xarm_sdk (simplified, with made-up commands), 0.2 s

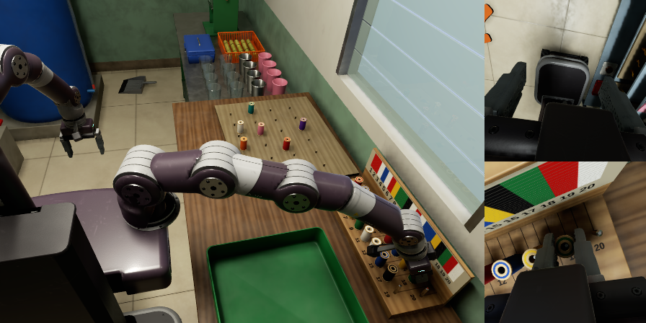R -135 -841 74, -10 -48 -87, -98 20 0, 24. L 514 51 55, 0 0 -100, 0 -100 0, 94. Base. Camera -461 -263 862, 71 -18 -68, -21 -98 5
right.set_servo_cartesian([-134.7, -840.7, 74.3, -180.0, -29.4, -101.3])
right.set_gripper_position(220)
left.set_servo_cartesian([513.8, 50.8, 55.2, -180.0, 0.0, 0.0])
left.set_gripper_position(850)
base.move(0.0, 0.0, 0.0)

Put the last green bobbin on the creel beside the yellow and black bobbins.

right.set_servo_cartesian([-134.7, -840.7, 69.5, -180.0, -29.5, -101.3])
right.set_gripper_position(193)
left.set_servo_cartesian([514.0, 50.9, 55.1, -180.0, 0.0, 0.0])
